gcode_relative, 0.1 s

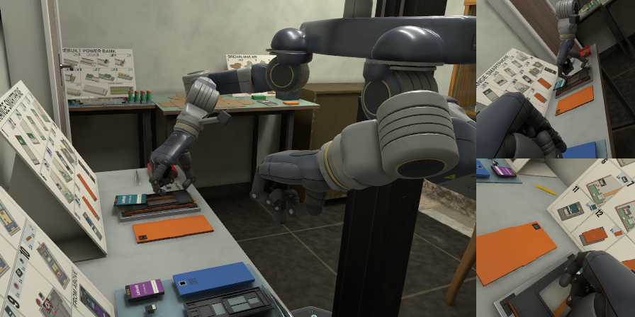R 437 -58 34, -2 10 -100, 89 46 2, 33, tips 16 14 109, 15 79 110, 6 44 74, -10 41 66, -21 39 59. L 367 314 139, 12 -32 -94, -33 88 -34, 0, tips 21 -44 80, 17 -48 124, 6 -44 75, -10 -40 66, -22 -39 60. Base. Camera 611 757 380, -36 -88 -30, -93 36 3

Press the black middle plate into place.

T1 G91 G1 X4.1 Y0.2 Z0.1 A-0.3 B0.0 C7.0 S32.7
